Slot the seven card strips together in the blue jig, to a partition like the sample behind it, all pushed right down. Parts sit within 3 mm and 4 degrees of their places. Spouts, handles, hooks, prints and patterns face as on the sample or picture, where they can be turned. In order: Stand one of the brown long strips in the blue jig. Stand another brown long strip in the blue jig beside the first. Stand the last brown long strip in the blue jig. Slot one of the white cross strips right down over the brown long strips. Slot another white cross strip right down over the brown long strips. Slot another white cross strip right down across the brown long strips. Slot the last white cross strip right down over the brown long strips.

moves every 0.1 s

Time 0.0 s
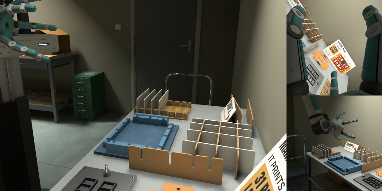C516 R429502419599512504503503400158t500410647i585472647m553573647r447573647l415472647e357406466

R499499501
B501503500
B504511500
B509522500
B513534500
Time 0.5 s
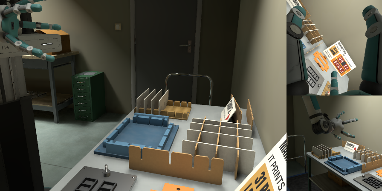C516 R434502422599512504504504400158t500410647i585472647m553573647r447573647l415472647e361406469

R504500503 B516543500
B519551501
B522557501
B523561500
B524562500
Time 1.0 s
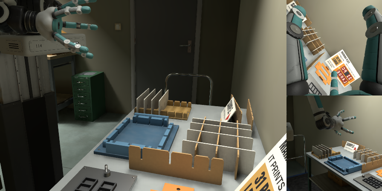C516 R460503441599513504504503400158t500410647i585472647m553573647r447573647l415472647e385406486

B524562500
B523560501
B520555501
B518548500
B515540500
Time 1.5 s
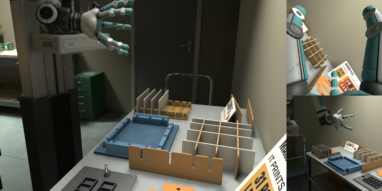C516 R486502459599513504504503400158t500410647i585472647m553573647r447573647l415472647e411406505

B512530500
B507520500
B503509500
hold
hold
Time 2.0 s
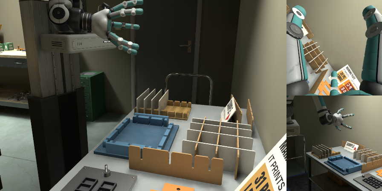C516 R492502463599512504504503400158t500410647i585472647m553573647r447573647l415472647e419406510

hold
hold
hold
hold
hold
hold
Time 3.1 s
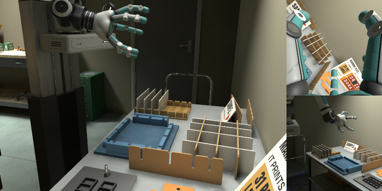C516 R495508455596529500498505400144t500419647i576475647m547565647r453565647l424475647e421406511

R512522464502505519500t500507500i490503500m494491500r506491500l510503500
R511521466502505520500t500505500i490503500m494491500r506491500l510503500
R511521467502506520500t500505500i490504500m493491500r507491500l510504500
R511521467502506519500t500506500i490504500m493491500r507491500l510504500
R511520467501505519500t500508500i490504500m493491500r507491500l510504500
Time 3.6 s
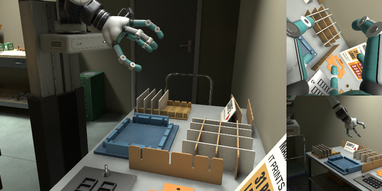C516 R501522436579561494487507401116t500430647i561480647m538551647r462551647l439480647e427410506

R511520467501505519500t500508500i489503500m493491500r507491500l511503500
R512520467501506519500t500509500i489503500m493491500r507491500l511503500
R512521467502506519500t500509500i489503500m493491500r507491500l511503500
R512520467502505519500t500509500i489504500m493490500r507490500l511504500
R511520467501505519500t500509500i489504500m493490500r507490500l511504500
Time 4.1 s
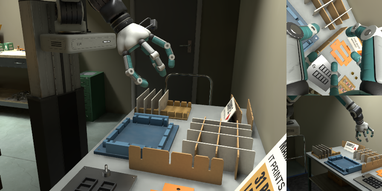C516 R507534417553584491477505403085t500443647i546485647m528538647r472538647l454485647e438420497

R511519469501505518500t500509500i488504500m493490500r507490500l512504500
R508515477501505514500t500510500i488504500m493490500r507490500l512504500
R504510485500504509500t500511500i488504500m493490500r507490500l512504500
R501504494499502505500t500511499i494502499m496495499r504495499l506502499
R499500499t500511499i494502499m497496499r503496499l506502499
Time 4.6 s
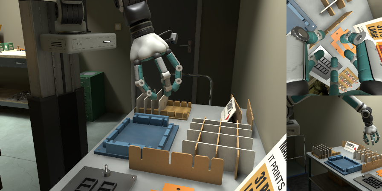C516 R510541406533594490470500405053t500459647i530490647m518525647r482525647l470490647e446432490

R499499501500500500500t500511500
Rt500503500i498500500l502500500
Rt500504499i490503497m494492497r506492497l510503497
R499499501t500501500i499500500m500499500r500499500l501500500
Rt500504501
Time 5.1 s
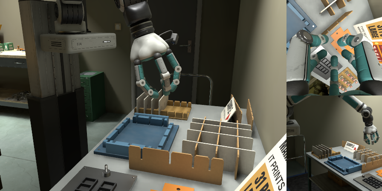C516 R510541406533594490470500405038t500468646i523493645m514520645r486520645l477493645e446432490

R498498502t500504501
R498498502t500504498i496501498m497496498r503496498l504501498
Rt500502500i501500501m500501501r500501501l499500501
hold
hold
hold
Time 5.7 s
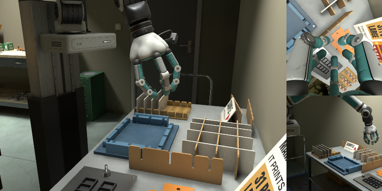C516 R510541406533594490470500405039t500472647i526492647m516522647r484522647l474492647e446432490

R499500501
R499505501e500507500
R499512501e500514500
R499519501e501520500
R500523501e501523499
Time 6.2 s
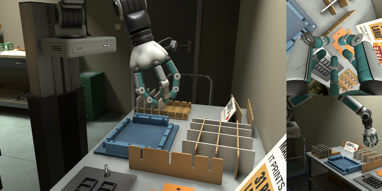C516 R510548406533594490470500405039t500472647i526492647m516522647r484522647l474492647e446437490

R499525501e501524498
R499522501e501523499
R499519501e500522500
R499520501e500523500
R499521501e501523500
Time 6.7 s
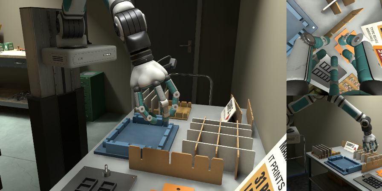C516 R510560406533594490470500405039t500472647i526492647m516522647r484522647l474492647e446449490

R499521501e501522499
R500519501e501521499
R500518501e500520500
R499518501e500521500
R499519501e500522500
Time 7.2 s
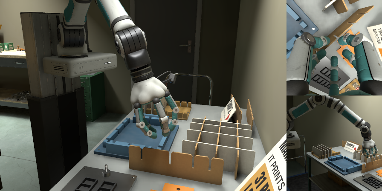C516 R510571406533594490470500405039t500472647i526492647m516522647r484522647l474492647e446459490

R499519501e500522500
R499516501e500520501
R499510501e500515501
hold
hold
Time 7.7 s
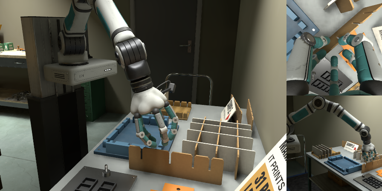C516 R510577406533594490470500405039t500472647i526492647m516522647r484522647l474492647e446468490

hold
hold
hold
R500508500
R501518500
R501523500
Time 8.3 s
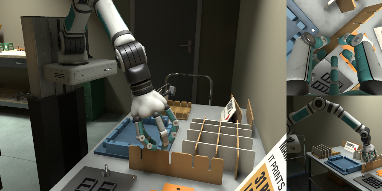C516 R510581406532594490470500405039t500472647i526492647m516522647r484522647l474492647e447470489

R500520501
R499515501
R499508501
R499503501
hold
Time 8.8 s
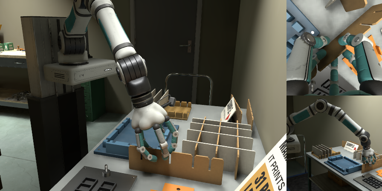C516 R510588406533594490470500405039t500472647i526492647m516522647r484522647l474492647e448473487

hold
Rt500503500i498501500m499498500r501498500l502501500
Rt500506500i495502500m497495500r503495500l505502500
Rt500506500i494502500l506502500
Rt500506500i494502500m496495500r504495500l506502500
Rt500506500i494502500m496495500r504495500l506502500
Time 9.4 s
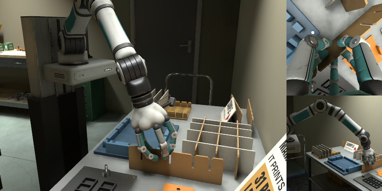C516 R510588406533594490470500405028t500478647i521493647m513518647r487518647l479493647e448473487

Rt500506500i494502500m496495500r504495500l506502500
Rt500506499i494502499m496495499r504495499l506502499
Rt500506499i494502499m496495499r504495499l506502499
Rt500506499i494502499m496495499r504495499l506502499
Rt500505500i494502499m499499499r501499499l506502499
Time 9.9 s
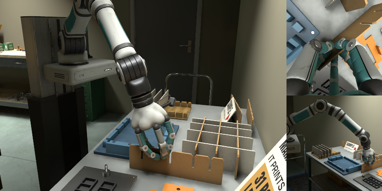C516 R510588406533594490470500405013t500488646i514495647m509513648r491513648l486495647e448473487

Rt500504500i494502499m500500499r500500499l506502499
Rt500504500i493503499l507503499
Rt500505500i493503499l507503499
Rt500506500i491503501l509503501
Rt500503498i491502498m497495498r503495498l509503498
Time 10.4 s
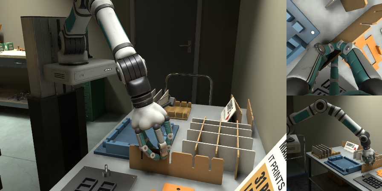C516 R510588406533594490470500405013t500491648i511497650m510515647r490514647l489497650e448473487

Rt500503497i492502494m496494497r504494497l508502494
Ri493502492l507502492
R499495500t500504497i493502493
R499487500
R499475501t500503498i493503496
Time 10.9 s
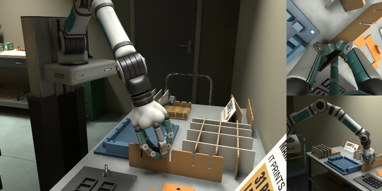C516 R510586406533594490470500405011t500491647i511497648m509513647r491513647l489497648e447472488

R499466501i494503496l507503496
R500458501l506503496
R500457501
R500463501
R499473501
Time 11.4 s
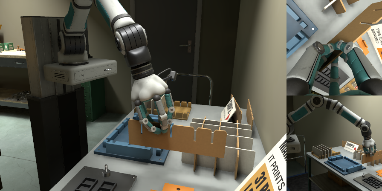C516 R510566406533594489470500405011t500491646i511497648m509513647r491513647l489497648e445463493

R499485500t500502498i494503496
R499494500
hold
Ri495503496l505503496
R499499501500499500500
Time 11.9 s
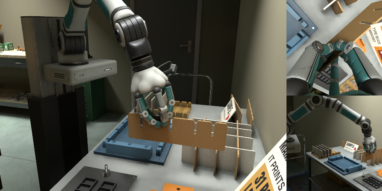C516 R510563406533594490470500405011t500491646i511497648m509513647r491513647l489497648e444462494

R499495502500496500500l505504497
R499491504499492500500i495504497
R498489509499487500500
R497490515500482500500
R497492518500480500500
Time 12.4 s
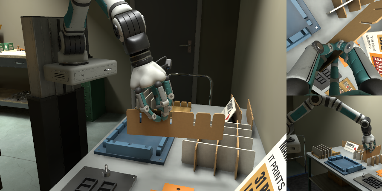C516 R510559410534594495488499401011t500491646i511497647m509513647r492513647l489497648e443461495

R498494519499480500500
R498496520499481500500
R497497521500481500500l504504497
R497497520500480500500i496504497
R497498520500480499500
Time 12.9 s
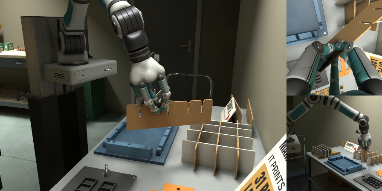C516 R509557420534594506524498403011t500491646i511497647m509513647r492513647l489497648e442457498

R497499520499480499500
R497499520499481500500
R497498520500481500500
R497498520500480500500
R497499520500480499500
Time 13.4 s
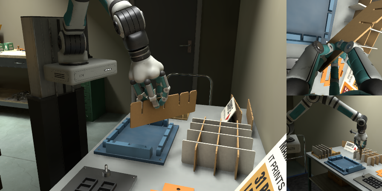C516 R508557431530594517557496418011t500491646i511497647m509513647r492513647l489497647e442455500

R497499520500481499500t500502498
R497500520500481500500
R498500520499480500500
R498502520499480499500t500502499
R497503519500481499500
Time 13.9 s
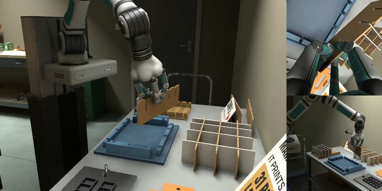C516 R507558441523594525582495444011t500491645i511497647m509513647r492513647l489497647e443454503

R497507517500481500500l503504497
R498511515500481500500t500502499
R499520510500486500500i497504497
R499528504500493500500
R499528501
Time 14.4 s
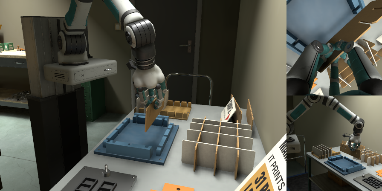C516 R506567448516594531595495468011t500491645i511497647m509513647r492513647l489497647e446457501

R499520500
R499509500
R499502500
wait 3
Rt500501499
hold
hold
Ri497505498l503505498
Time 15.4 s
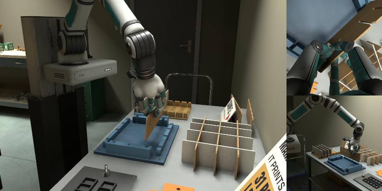C516 R506572448516594531595495468011t500491645i511497647m509513647r492513647l489497647e447459499

hold
hold
R499502500500501498500
R499504500500501497500
R498505500499501497500
